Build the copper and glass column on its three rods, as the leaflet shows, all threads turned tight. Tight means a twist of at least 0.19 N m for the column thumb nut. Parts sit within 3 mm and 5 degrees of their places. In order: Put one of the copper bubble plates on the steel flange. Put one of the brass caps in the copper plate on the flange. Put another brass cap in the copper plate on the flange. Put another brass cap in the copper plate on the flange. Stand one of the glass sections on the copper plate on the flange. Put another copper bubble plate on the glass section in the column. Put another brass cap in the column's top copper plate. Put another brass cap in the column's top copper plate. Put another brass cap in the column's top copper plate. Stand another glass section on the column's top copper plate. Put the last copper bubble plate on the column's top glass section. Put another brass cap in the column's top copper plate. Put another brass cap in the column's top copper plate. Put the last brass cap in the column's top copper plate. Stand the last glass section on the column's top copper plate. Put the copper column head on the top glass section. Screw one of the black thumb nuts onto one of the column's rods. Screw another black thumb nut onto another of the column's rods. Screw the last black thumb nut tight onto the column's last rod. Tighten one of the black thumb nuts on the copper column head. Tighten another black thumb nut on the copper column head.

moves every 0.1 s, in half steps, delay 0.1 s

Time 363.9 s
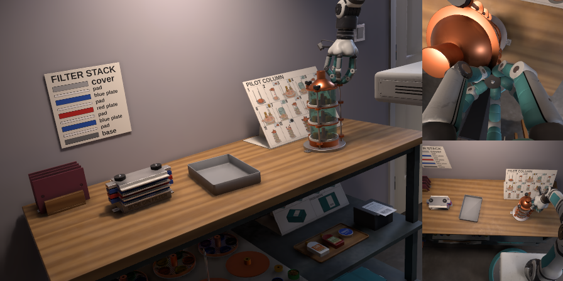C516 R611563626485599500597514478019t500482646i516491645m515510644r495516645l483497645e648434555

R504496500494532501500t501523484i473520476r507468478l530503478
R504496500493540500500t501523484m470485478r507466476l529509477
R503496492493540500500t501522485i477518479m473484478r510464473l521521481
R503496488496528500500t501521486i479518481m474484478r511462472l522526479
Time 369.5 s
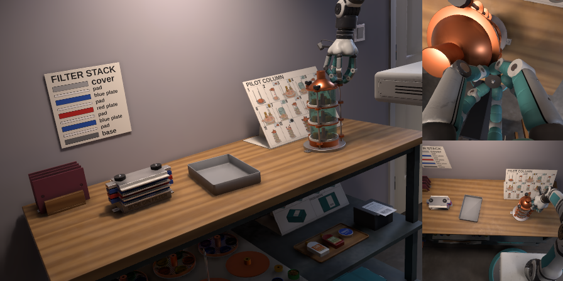C516 R611563626485599499596514478024t500479646i515484645m519508645r496519645l482504645e648434555

R507478500t500498499i503500500m501503500r498501499l499498499
R507468500t500493500i509501501m503510501r492505501l492493500
R507462497t500491501i511503502m501512502r490506502l490491502
R509456494t500494501i509504501m500511501r491505502l492491502
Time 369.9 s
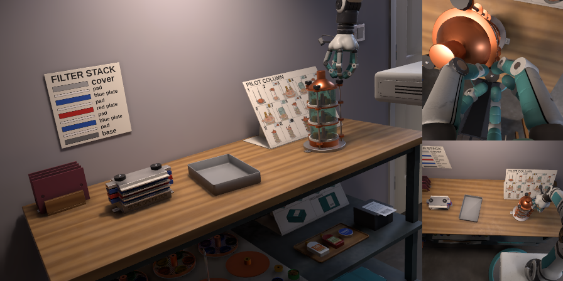C516 R612558626485599499596514477032t500475645i520486645m520514645r491521645l478499644e649432552

R511452486499500497500i506503501m499507501r494502501l496494502
R521442468500500493500i503502500m499504500
R530434450501500491500
R541430436499500490500i501501500m499502500r499500500l499499500
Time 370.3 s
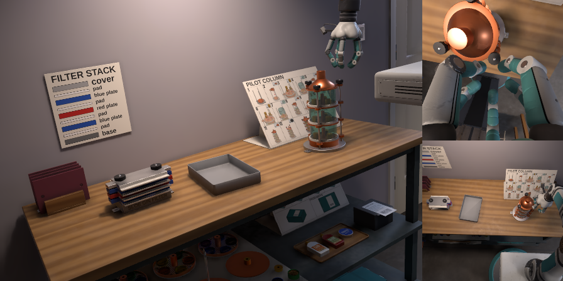C516 R615546622489599500597511477042t500471646i527490646m518523646r484524646l472492646e652430544

R545432431499500487500
R541438436499500487500t500499500
R536446445499500490500
R527460458498500492500
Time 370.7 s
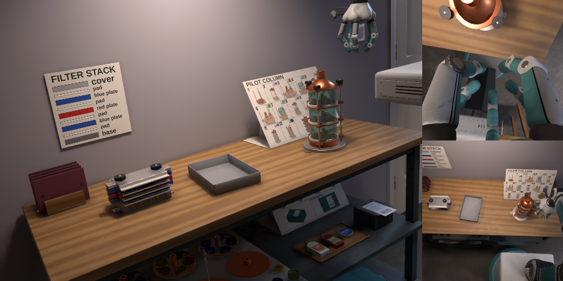C516 R624533608497600500597503477043t500470646i528491646m517524646r483524646l471491646e660427524

R517474473499500494500
R509488489
hold
R502500501498500499500
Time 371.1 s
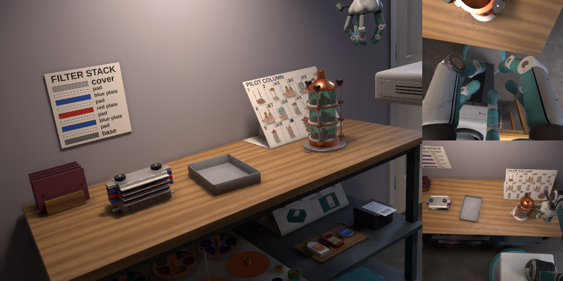C516 R627528603500600500597500477043t500470646i528491646m517524646r483524646l471491646e663427515

hold
hold
R503500499
hold
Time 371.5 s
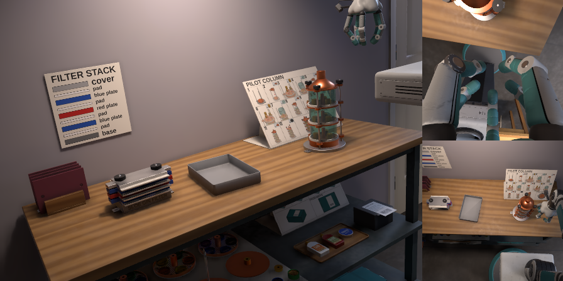C516 R627528603500600500597500477043t500470646i528491646m517524646r483524646l471491646e663427516

hold
hold
hold
hold
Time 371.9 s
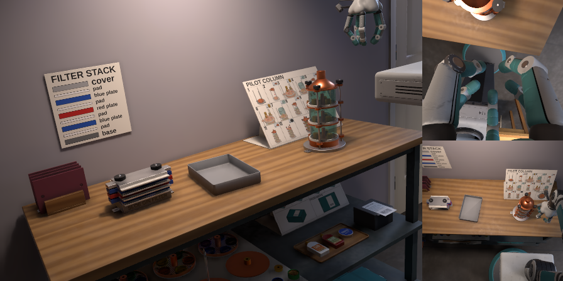C516 R627528603500600500597500477043t500470646i528491646m517524646r483524646l471491646e663427516

hold
hold
hold
hold
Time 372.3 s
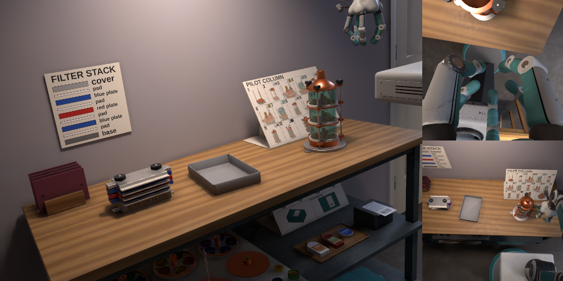C516 R627528603500600500597500477043t500470646i528491646m517524646r483524646l471491646e663427516

done
